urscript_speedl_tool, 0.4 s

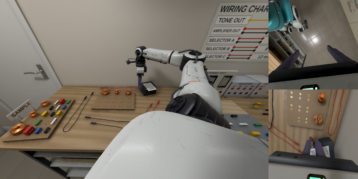R 43 386 606, 0 100 0, 3 0 100, 16. L -324 214 -299, 0 100 0, -44 0 -90, 128. Base. Head -64 35. Camera 1357, 0 57 82, 100 0 0

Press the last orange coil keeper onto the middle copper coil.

speedl(in_tool([0.188, 0.024, 0.038, 0.00, 0.00, 0.00]), a=5) # right
rq_move(255) # right
speedl(in_tool([0.000, 0.000, 0.000, 0.00, 0.00, 0.00]), a=5) # left
rq_move(0) # left
set_base([0.000, 0.000, 0.000])
set_head([0.00, 0.00])
